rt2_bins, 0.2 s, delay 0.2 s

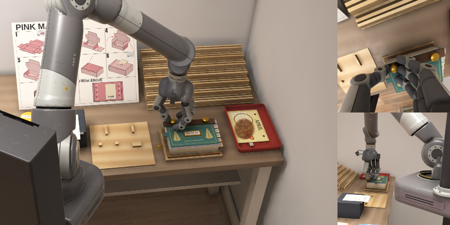R 548 -134 84, 0 0 -100, 21 -98 0, 17, tips 0 -20 175, 30 15 177, 0 21 178, -30 15 177. Base. Camera -728 -589 1363, 69 26 -68, 40 -91 6

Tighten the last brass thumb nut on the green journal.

0 128 128 128 127 129 36 251 128 128 128 128 128 128 128 128 128 128 128 128 128 128 128
